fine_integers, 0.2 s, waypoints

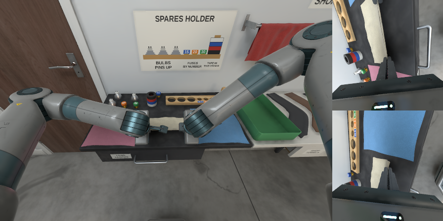R 546 -94 826, 57 1 -82, -82 -1 -57, 3. L 543 92 826, 57 0 -82, -82 0 -57, 3. Base. Head 0 42. Camera 139 0 1325, 74 0 -67, 0 -100 0
54635,-9414,82555,-18850,18565,-5856,304,54344,9172,82609,-18769,18713,-5914,306,0,0,0,16,7342

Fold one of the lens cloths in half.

54631,-9408,82560,-18801,18517,-5922,1804,54344,9198,82610,-18763,18707,-5903,1806,20,19,0,13,7341
